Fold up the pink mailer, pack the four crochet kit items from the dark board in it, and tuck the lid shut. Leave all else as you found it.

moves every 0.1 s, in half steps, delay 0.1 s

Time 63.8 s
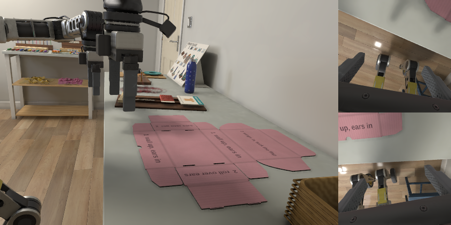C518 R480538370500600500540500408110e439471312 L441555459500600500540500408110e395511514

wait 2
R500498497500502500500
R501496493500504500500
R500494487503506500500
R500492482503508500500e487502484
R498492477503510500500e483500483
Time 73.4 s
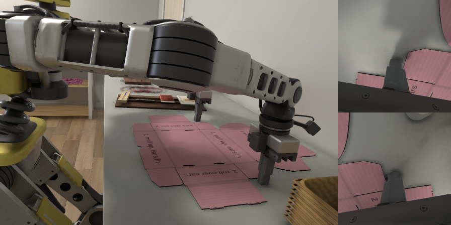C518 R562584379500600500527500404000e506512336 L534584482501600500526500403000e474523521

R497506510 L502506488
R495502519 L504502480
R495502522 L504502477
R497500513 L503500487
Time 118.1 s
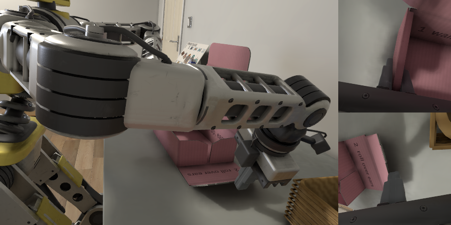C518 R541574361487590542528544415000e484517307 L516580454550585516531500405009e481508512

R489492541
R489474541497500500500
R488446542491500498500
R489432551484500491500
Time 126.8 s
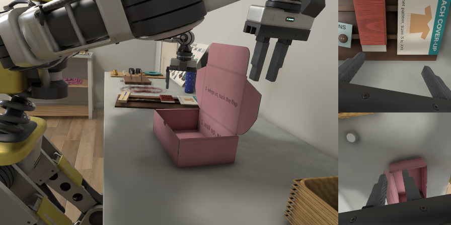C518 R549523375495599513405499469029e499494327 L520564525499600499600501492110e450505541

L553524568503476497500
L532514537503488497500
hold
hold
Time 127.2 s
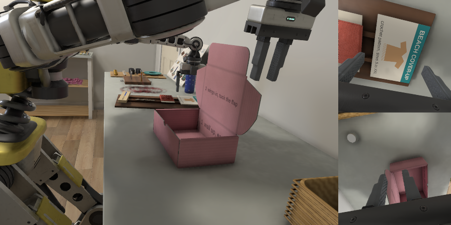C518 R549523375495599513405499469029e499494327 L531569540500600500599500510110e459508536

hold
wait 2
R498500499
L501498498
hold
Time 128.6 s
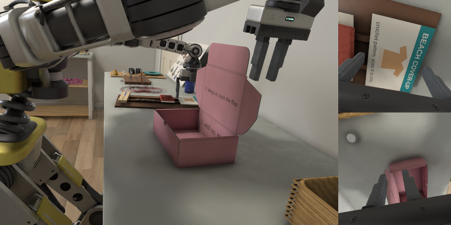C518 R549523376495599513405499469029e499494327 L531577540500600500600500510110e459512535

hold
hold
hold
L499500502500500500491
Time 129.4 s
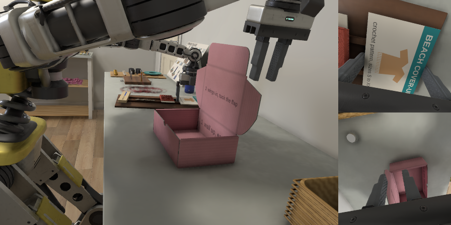C518 R549523375495599513405499469029e499494327 L531580541500600500600500510104e460513535

L500488500
L502474501
L502456501
L500456500
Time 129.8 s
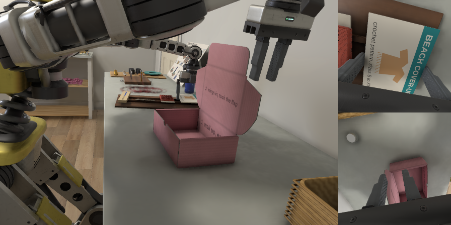C518 R549523375495599513405499469029e499494327 L531577541500600500600500510105e459512535

hold
hold
hold
L501500498
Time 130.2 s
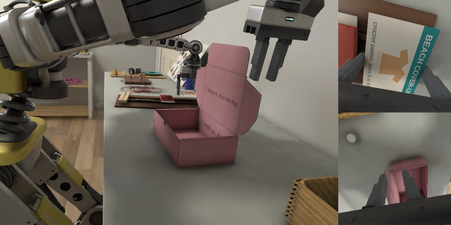C518 R549523375495599513405499469029e499494327 L531572541500600500600500510105e459510536

L497494495
L482474475
L464452449500498500500e465468520
L447448424500494500500e452470525
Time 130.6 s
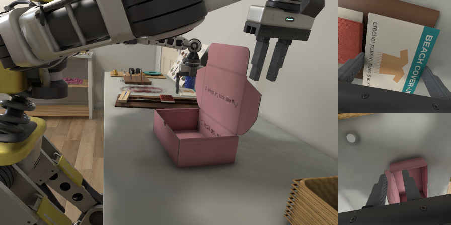C518 R549523376495599513405499469029e499494327 L528569537501600500600499510105e457509537

L432460404499490502500e454482524
L426472396499486502500e458486519
L424480392499486502500
L424484389499486502500
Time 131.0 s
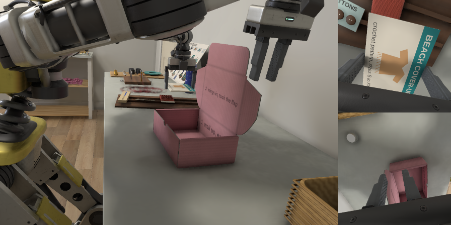C518 R549523375495599513405499469029e499494327 L514561517501600501598499518105e447504542

R500498500 L427484388499486502500
L440486382499486502500
L462490374499488502500
L496494371e581472451
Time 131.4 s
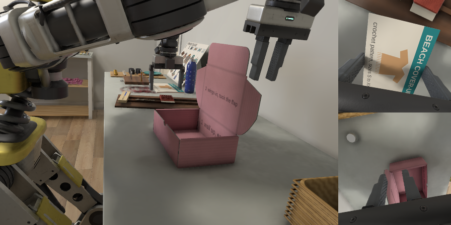C518 R549523375495599513405499469029e499494327 L500558492501600501596499527105e446502542

L525498372499498502500
L540500372
L546500371
L547500372
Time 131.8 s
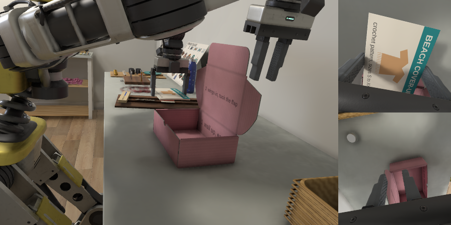C518 R549523375495599513405499469029e499494327 L506557465499600501596500529105e466497528

L547500372
L546500374e564496387
L543504377e553500385
L538526396e538514402
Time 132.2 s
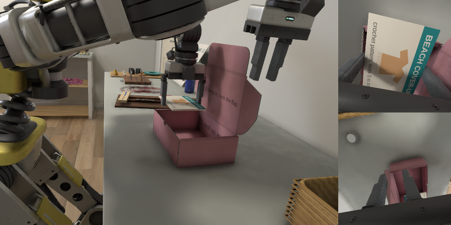C518 R549523375495599513405499469029e499494327 L515557438499600501596500529105e483496505

L529552422
L518574457
L509584484
L504580498
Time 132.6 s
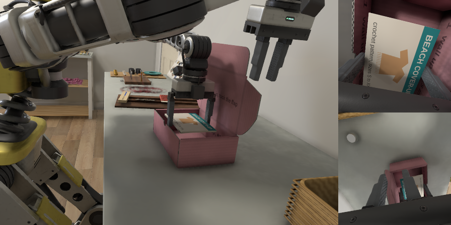C518 R549523375495599513405499469029e499494327 L520569424499600500596500529105e489502488

L502566501
L500548503
L502532501500500500510
L500518500
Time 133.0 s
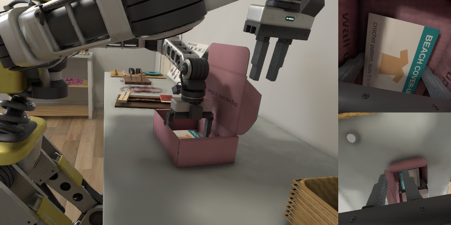C518 R549523375495599513405499469029e499494327 L520582424500600500596500529105e490509487

hold
hold
hold
hold
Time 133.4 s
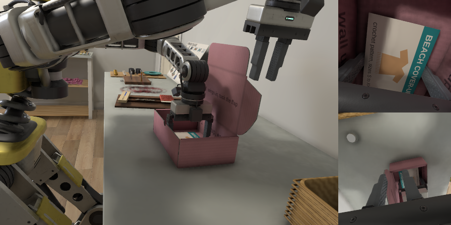C518 R549523375495599513405499469029e499494327 L521583424500600500596500529109e490510487

hold
hold
L499468502
L499428502
L498394509
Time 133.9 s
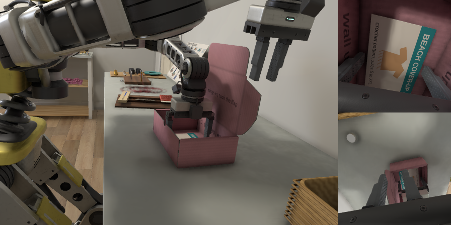C518 R549523375495599513405499469029e498494327 L521578424500600500596500529110e490509487

L492390522
L479416559
L465452594500500500461
L459480614
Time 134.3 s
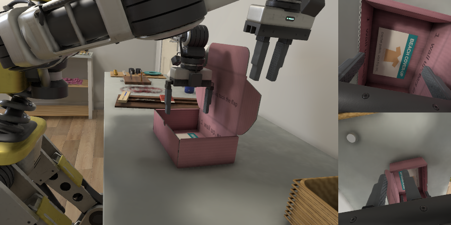C518 R549523375495599513405499469029e499494327 L517559432500600500596500529110e487498494

L458494619e443490609
L458502621
L457502623
L455502624
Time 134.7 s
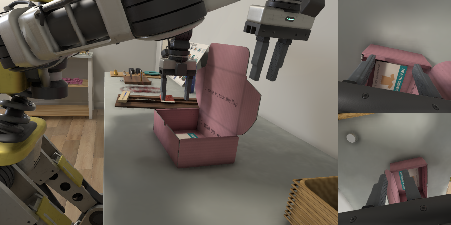C518 R549523375495599513405499469029e499494327 L508557458501600500596500529071e475496518

L455502622
L461504621
L468506622e399514564
L482512624502506501500
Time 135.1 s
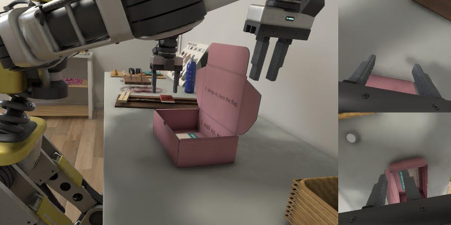C518 R549523375495599513405499469029e498494327 L500558484500600500596500529071e455500537

L498520624502510501500
L509526626502512501500
L516530624502514501500
L518530622500516500500
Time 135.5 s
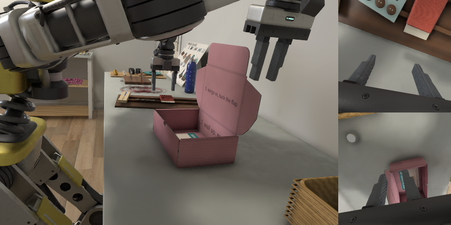C518 R549523375495599513405499469029e499494327 L499562510500600500598500522071e438504545

L519530618500514500500
L516524602501512498500e486506504
L512518578503510500500e497498500
L508510543503506500500
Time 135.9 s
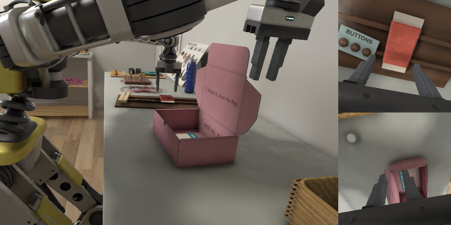C518 R549523376495599513405499469029e498494327 L503568534500600500599500513071e432508547

hold
hold
hold
hold
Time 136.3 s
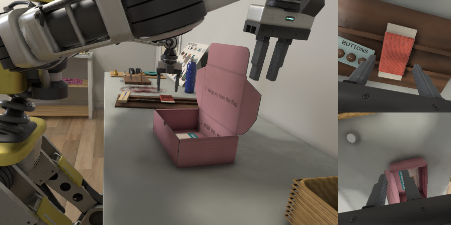C518 R549523375495599513405499469029e499494327 L503569537500600500599500511071e432508547

hold
L502528501
L502554501500502500500
L499560502
L500546500
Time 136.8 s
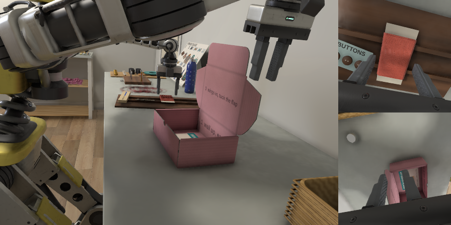C518 R549523375495599513405499469029e499494327 L504574537500600500599500510071e433509547

L500526500
hold
hold
L500498500498500499489
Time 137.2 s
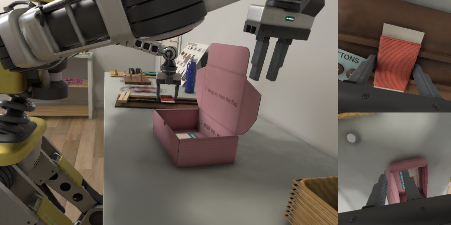C518 R549523375495599513405499469029e499494327 L504581537500600501599500510071e434511547

hold
L500500500500500500500
hold
L500500500500500500496
L500492500
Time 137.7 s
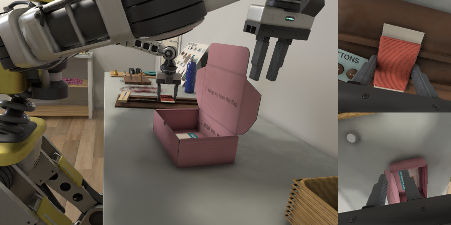C518 R549523375495599513405499469029e499494327 L504580537500600500600500510063e434511547

L500482500
L500466500
L500454500
L500466500
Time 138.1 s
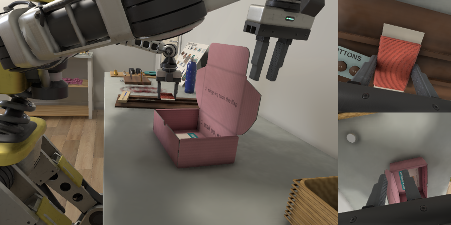C518 R549523375495599513405499469029e499494327 L504577537500600500599500510063e433510547

hold
L500500500
hold
L500494494
L495472472
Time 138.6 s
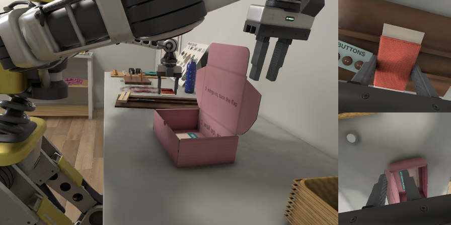C518 R549523375495599513405499469029e499494327 L504572537500600500599500510063e432509547

L491448443500498500500
L485446409500492500500
L483458384500486500500e522476492
L480472371499482502500
